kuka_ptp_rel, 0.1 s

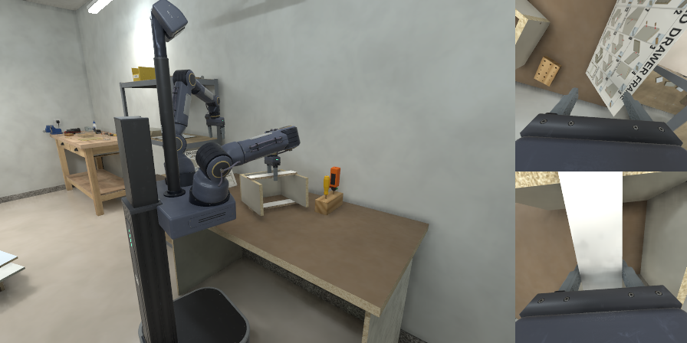R joints 3 79 58 71 -78 88 78, 527 18 168, -3 -9 -100, 25 96 -9, 66. L joints -19 19 -57 87 0 63 -8, 433 463 358, 11 7 -99, -46 89 2, 84. Torso joints 583. Base. Camera -367 -1040 597, 58 77 -27, 80 -60 -1

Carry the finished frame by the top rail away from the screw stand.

R: PTP_REL {A1 -0.13, A2 -0.37, A3 0.14, A4 -0.05, A5 0.31, A6 0.30, A7 -0.07}
R: GRIP(55.6)
